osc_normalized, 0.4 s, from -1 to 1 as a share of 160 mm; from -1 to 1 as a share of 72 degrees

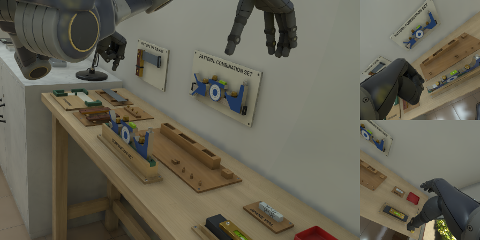R 410 -320 442, 0 0 -100, 100 0 0, 96, tips 15 -12 123, 21 106 124, 4 106 125, -13 107 122, -28 104 102. L 378 220 278, 0 0 -100, -100 0 0, 0, tips 21 -44 84, 17 -51 125, 6 -43 76, -10 -40 67, -22 -38 59. Base. Camera -96 -798 534, 56 75 -34, 82 -56 12

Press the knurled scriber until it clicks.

[0.000, 0.000, 0.000, 0.000, 0.000, 0.000, -1.00, 0.000, 0.000, 0.000, 0.000, 0.000, 0.000, 0.000, 0.000, 0.000, 0.000, 0.000, 0.000, 0.000, 0.000, 0.000, 0.000, 0.000, 0.000, 0.000, 0.000, 0.000, -0.98, -0.031, 0.322, 0.179, 0.013, -0.273, -0.018, -0.009, -0.349, 0.258, -0.013, -0.374, 0.323, -0.041, -0.361, 0.285, 0.000, 0.000, 0.000]
